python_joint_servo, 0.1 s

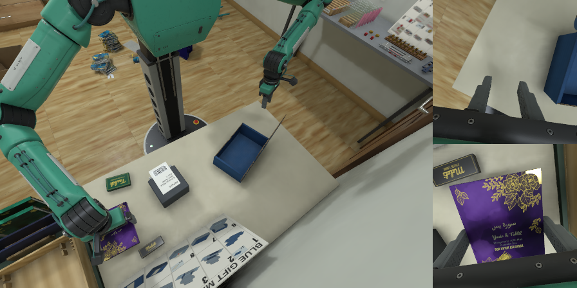R joints 16 59 -24 91 60 -84 21, 514 -525 884, 1 1 -100, -15 -99 -1, 107. L joints 70 61 -102 130 52 -74 93, 420 265 941, 16 5 -99, 29 -96 0, 40. Torso joints 772. Base. Camera 749 -364 1613, -36 37 -86, 61 79 9
right.servo_j([0.276, 1.033, -0.417, 1.582, 1.054, -1.475, 0.372])
right.gripper.move(0.107)
left.servo_j([1.224, 1.065, -1.786, 2.265, 0.914, -1.297, 1.630])
left.gripper.move(0.040)
torso.move(0.772)
base.move(0.000, 0.000, 0.000)

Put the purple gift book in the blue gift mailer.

right.servo_j([0.316, 1.028, -0.450, 1.694, 1.056, -1.543, 0.331])
right.gripper.move(0.097)
left.servo_j([1.224, 1.064, -1.785, 2.264, 0.915, -1.296, 1.629])
